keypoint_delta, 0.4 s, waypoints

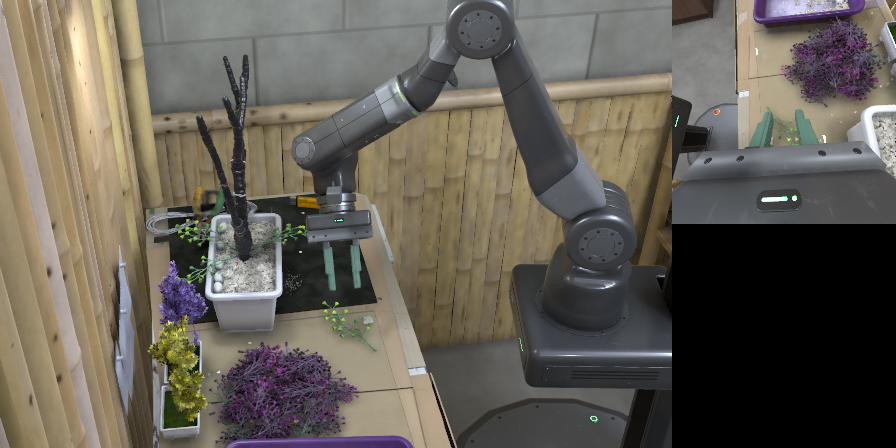R 13 1049 1258, 10 76 -65, -99 4 -10, 32. Base. Camera 1906, 0 59 81, 100 0 0

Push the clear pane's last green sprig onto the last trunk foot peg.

R507547464557484522569481483 B500500500
